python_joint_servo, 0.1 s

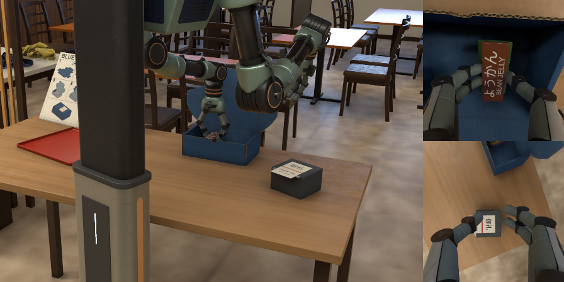R joints 7 7 114 30 -112 15, 447 -183 286, 9 35 -93, 100 -4 8, 33, tips 0 -26 146, 12 25 147, -12 25 147. L joints 21 -9 57 -7 -78 -69, 514 157 67, 0 -1 -100, -28 96 -1, 34, tips 0 26 145, 12 -25 147, -12 -24 146. Torso joints 935. Base. Camera -994 -1011 715, 74 58 -33, 62 -78 3
right.servo_j([0.116, 0.123, 1.991, 0.521, -1.960, 0.259])
right.gripper.move(0.033)
right.move_thumb(0.000, -0.026, 0.146)
right.move_index(0.012, 0.025, 0.147)
right.move_middle(-0.012, 0.025, 0.147)
left.servo_j([0.364, -0.150, 0.988, -0.130, -1.357, -1.208])
left.gripper.move(0.034)
left.move_thumb(0.000, 0.026, 0.145)
left.move_index(0.012, -0.025, 0.147)
left.move_middle(-0.012, -0.024, 0.146)
torso.move(0.935)
base.move(0.000, 0.000, 0.000)

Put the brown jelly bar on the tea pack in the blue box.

right.servo_j([0.116, 0.124, 1.991, 0.522, -1.960, 0.259])
right.gripper.move(0.034)
left.servo_j([0.380, -0.151, 0.926, -0.146, -1.313, -1.195])
left.gripper.move(0.019)
left.move_thumb(0.000, 0.018, 0.142)
left.move_index(0.012, -0.018, 0.145)
left.move_middle(-0.012, -0.018, 0.145)
